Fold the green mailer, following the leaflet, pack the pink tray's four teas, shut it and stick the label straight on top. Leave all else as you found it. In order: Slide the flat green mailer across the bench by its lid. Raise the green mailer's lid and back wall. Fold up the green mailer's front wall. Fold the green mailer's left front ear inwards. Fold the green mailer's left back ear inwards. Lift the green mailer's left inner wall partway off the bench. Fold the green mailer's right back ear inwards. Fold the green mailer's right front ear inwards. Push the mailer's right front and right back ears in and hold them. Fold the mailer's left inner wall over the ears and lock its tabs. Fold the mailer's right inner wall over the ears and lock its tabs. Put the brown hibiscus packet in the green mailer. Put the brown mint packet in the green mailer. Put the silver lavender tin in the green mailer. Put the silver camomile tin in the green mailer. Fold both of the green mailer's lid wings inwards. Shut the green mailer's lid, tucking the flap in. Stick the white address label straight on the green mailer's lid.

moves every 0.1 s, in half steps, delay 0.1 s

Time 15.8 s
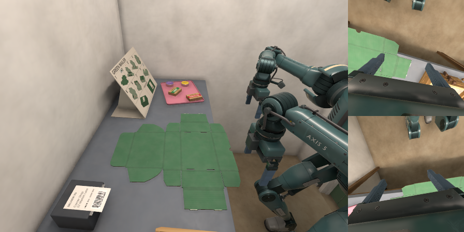C535 R594622434499600500503500400110e630578500 L563614344501600500503500400110e602569281

hold
R500494500 L500494500
R500480500e500482500 L500480500e500482500
R500464500e500464500 L500462500e500464500
R500450500e500452500 L500450500e500452500
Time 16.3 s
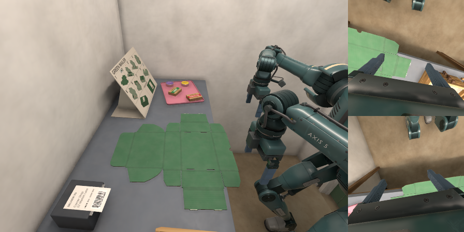C535 R594618434499600500503500400110e630575500 L563610344501600500503500400110e602565281

R500448500e498452499 L500448500e500450500
R500448500e498452499 L500448500e500450500
R500458500e500454500 L500458500e500454500
R500474500e502464501 L500474500e498466499
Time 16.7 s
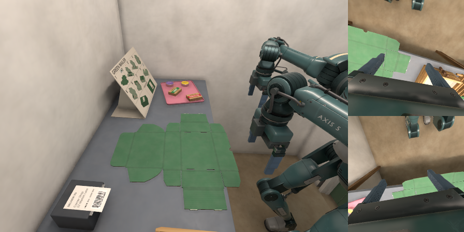C535 R594609434499600500503500400110e630567500 L563601344501600500503500400110e602557281

L500492500
hold
hold
hold
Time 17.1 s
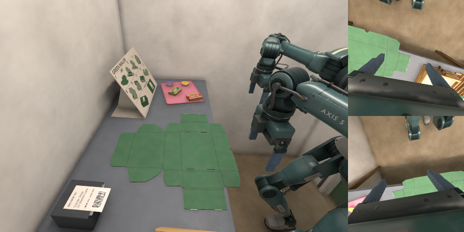C535 R594607434499600500504500400110e630563501 L563599344501600500503500400110e602553280

hold
B502499500
B510495499
B522489498
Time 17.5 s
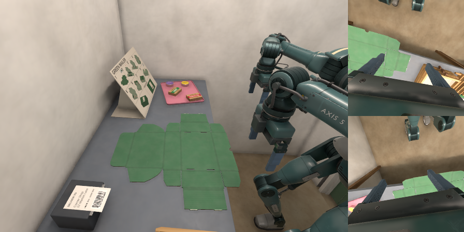C535 R593606435499600500503500400110e629563501 L562598344500600500503500400110e600553281

B535483498
B545479497
B553475496
B557473496
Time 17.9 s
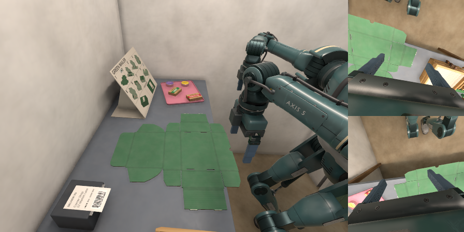C535 R576606443499600500503500400110e613563509 L544599353500600500502500400110e582553289

B559472496
B557473496
B553474496
B546478497
